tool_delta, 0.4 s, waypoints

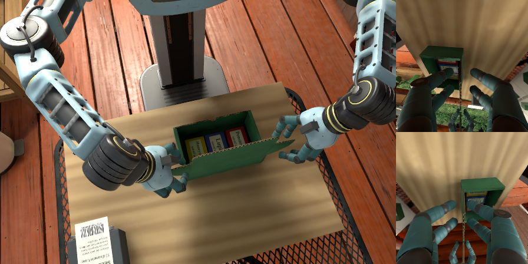R -47 651 188, 39 90 19, -25 -10 96, 17, tips 19 -17 129, 19 16 129, -19 17 129, -19 -16 129. L 206 652 254, -44 90 -1, 25 11 -96, 28, tips 18 22 131, 19 -23 131, -19 -23 131, -19 22 131. Base. Camera 1560, 0 92 40, 100 0 0

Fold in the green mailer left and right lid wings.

R499501500500500501498t500502502i500499502m500500502r500501502 L500499500500501499492t500496501i500505500m500506500r500496501 B500500500
